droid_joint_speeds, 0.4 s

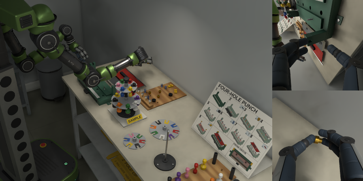R joints 18 31 74 45 -86 27, 789 -320 897, 84 5 -54, 30 -87 39, 8, tips 0 -13 145, 12 10 146, -12 14 147. L joints -9 9 113 19 -108 -79, 503 1 904, 2 -86 -51, 20 51 -84, 42, tips 0 31 145, 12 -29 146, -12 -29 146. Torso joints 557. Base. Camera -719 -1515 2038, 62 53 -58, 66 -75 2

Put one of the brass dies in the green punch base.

[0.00, -0.15, 0.27, 0.12, -0.11, -0.21, 0.97, 0.000, 0.000, 0.000, 0.000, 0.000, 0.000, 0.000, 0.000, 0.000, 0.12, 0.16, -0.55, 0.88, 0.05, 1.21, 0.66, 0.000, 0.000, 0.000, 0.000, -0.003, 0.000, 0.000, 0.000, 0.000, 0.000, 0.000, 0.000, 0.000]
